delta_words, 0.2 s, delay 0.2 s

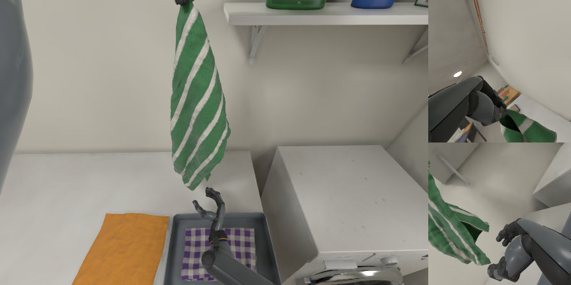R -45 644 379, -74 -11 67, 67 0 74, 51, tips 17 14 124, 27 82 125, 6 82 125, -16 82 121. L -54 36 439, -55 83 10, 82 55 -15, 0, tips 18 -42 123, 24 -52 125, 6 -45 123, -13 -47 121. Base. Head 7 43. Camera 1595, 0 68 73, 100 0 0

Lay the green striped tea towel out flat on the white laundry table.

R left 10 up 7 away 9 tipaway 1 ccw 3 tipleft 1 open 1t500499500i500500500m500499500r500500500 L near 1t503473486i499519492m500506497r499500500 B500500500 E500500
